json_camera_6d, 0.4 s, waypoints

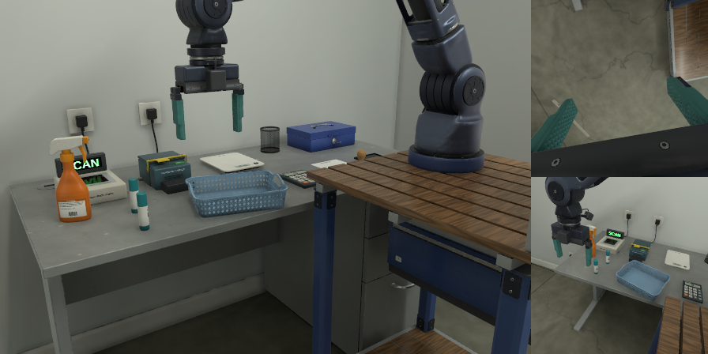R -107 -92 894, 1 96 29, 84 -17 52, 110. Camera 464, -1 -96 -29
{"arm": {"position": [-0.107, -0.092, 0.894], "rotation": [-0.545, -0.238, 0.804, 0.839, -0.171, 0.517], "gripper": 0.110}}

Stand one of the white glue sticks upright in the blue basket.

{"arm": {"position": [-0.125, -0.086, 0.916], "rotation": [-0.545, -0.238, 0.804, 0.839, -0.171, 0.517], "gripper": 0.070}}
